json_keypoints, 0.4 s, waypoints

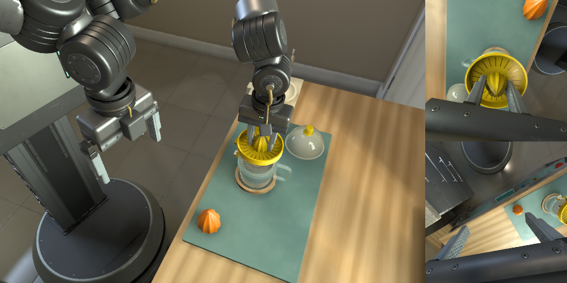R 457 -5 306, 0 0 -100, 0 100 0, 110. L 558 283 153, 0 0 -100, -95 -30 0, 39. Base. Camera 803 -196 762, -42 51 -76, 77 63 0
{"right": {"points": [456.8, -4.8, 426.3, 456.8, -69.8, 306.4, 456.8, 60.2, 306.3]}, "left": {"points": [558.3, 283.5, 272.7, 530.0, 274.7, 152.7, 586.0, 292.1, 152.6]}, "base": [0.0, 0.0, 0.000]}

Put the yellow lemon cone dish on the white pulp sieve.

{"right": {"points": [457.0, -5.0, 426.3, 457.0, -70.0, 306.4, 457.0, 60.0, 306.3]}, "left": {"points": [559.2, 283.4, 262.1, 549.2, 280.5, 142.2, 568.3, 286.4, 142.1]}, "base": [0.1, 0.0, 0.000]}
